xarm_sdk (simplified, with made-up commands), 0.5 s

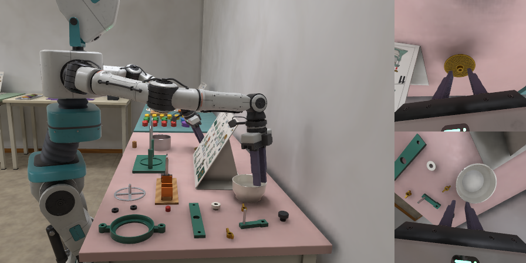R 561 -569 95, 7 -15 -99, 91 41 0, 30. L 698 99 44, 46 -5 -89, 10 99 0, 46. Base. Camera -62 -1310 474, 45 87 -23, 89 -45 4
right.set_servo_cartesian([561.5, -568.6, 94.9, 179.9, 9.3, 114.0])
right.set_gripper_position(198)
left.set_servo_cartesian([697.9, 99.0, 43.8, 179.8, 27.7, 173.9])
left.set_gripper_position(303)
base.move(0.0, 0.0, 0.0)

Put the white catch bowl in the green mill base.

right.set_servo_cartesian([520.9, -524.8, 98.3, 180.0, 0.1, 114.0])
